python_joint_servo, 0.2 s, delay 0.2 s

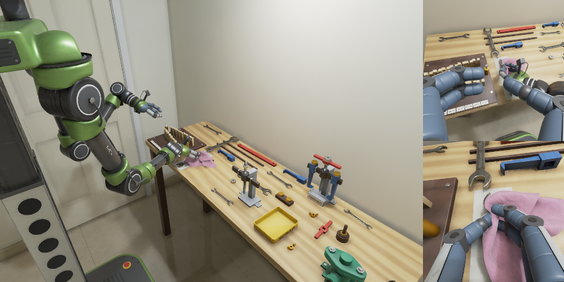R joints -30 11 74 33 -25 77, 652 73 880, 82 -1 -57, -2 -100 0, 0, tips 0 -3 146, 12 5 147, -12 4 145. L joints 18 -4 134 65 -100 63, 517 190 1118, 78 -25 -57, -31 -95 0, 24, tips 0 21 129, 12 -20 130, -12 -20 130. Torso joints 694. Base. Camera -20 -980 1679, 51 70 -50, 80 -60 -2
right.servo_j([-0.528, 0.196, 1.283, 0.568, -0.429, 1.352])
right.gripper.move(0.000)
right.move_thumb(0.000, -0.003, 0.146)
right.move_index(0.012, 0.005, 0.147)
right.move_middle(-0.012, 0.004, 0.145)
left.servo_j([0.313, -0.075, 2.330, 1.128, -1.747, 1.100])
left.gripper.move(0.024)
left.move_thumb(0.000, 0.021, 0.129)
left.move_index(0.012, -0.020, 0.130)
left.move_middle(-0.012, -0.020, 0.130)
torso.move(0.694)
base.move(0.000, 0.000, 0.000)

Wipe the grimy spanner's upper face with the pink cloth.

right.servo_j([-0.579, 0.090, 1.412, 0.450, -0.429, 1.487])
right.move_thumb(0.000, 0.029, 0.122)
right.move_index(0.012, -0.023, 0.130)
right.move_middle(-0.012, -0.020, 0.132)
left.servo_j([0.315, -0.077, 2.334, 1.129, -1.749, 1.101])
left.move_thumb(0.000, 0.022, 0.129)
